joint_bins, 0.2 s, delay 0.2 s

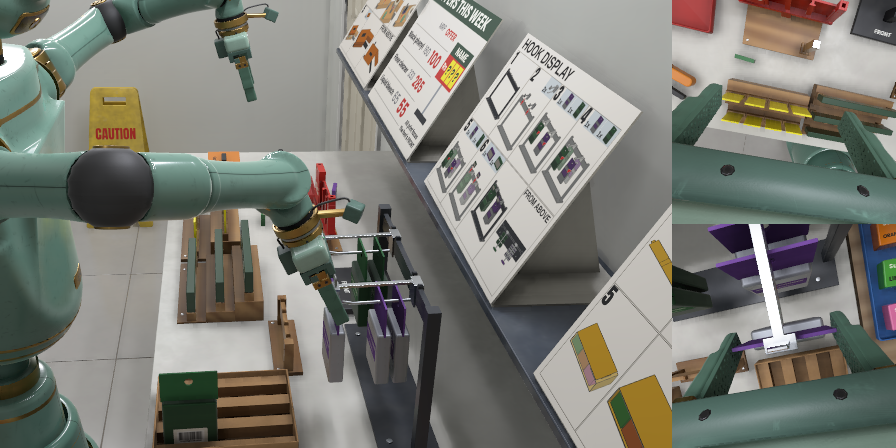R joints 119 45 -122 102 -118 68 -138, 567 -249 226, 42 0 -91, 1 -100 0, 83. L joints 121 72 -94 104 134 -117 71, 467 402 363, 26 0 -97, 0 -100 0, 110. Torso joints 360. Base. Camera 398 -1288 856, 14 89 -43, 99 -14 4

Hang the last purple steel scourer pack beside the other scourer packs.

126 126 129 123 130 127 126 184 128 128 128 128 128 128 128 255 128 128 128 128
